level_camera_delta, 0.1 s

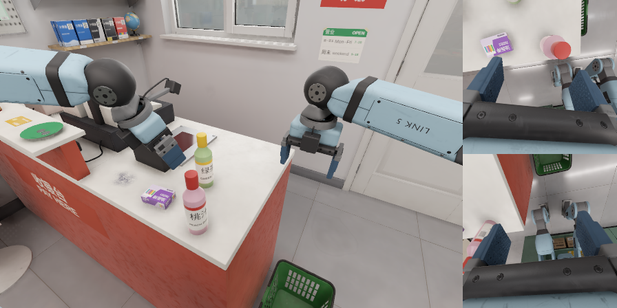R 174 306 405, 0 100 0, 87 0 -50, 94. L -150 271 407, 28 92 26, 68 1 -73, 94. Camera 537, 0 57 82, 100 0 0

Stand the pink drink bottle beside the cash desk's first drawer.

R500500500 L517516492508510490500
